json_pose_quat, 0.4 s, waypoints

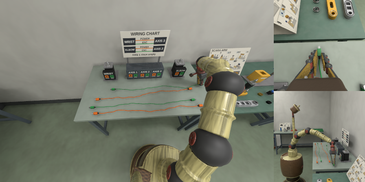R 782 -228 43, 14 -43 -89, -94 -33 1, 15. Camera 52 209 703, 58 16 -80, 26 -96 0
{"arm": {"position": [0.782, -0.228, 0.043], "rotation": [0.138, 0.795, -0.560, 0.186], "gripper": 0.015}}

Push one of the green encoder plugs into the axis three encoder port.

{"arm": {"position": [0.754, -0.146, 0.107], "rotation": [0.291, 0.841, -0.397, 0.226], "gripper": 0.001}}
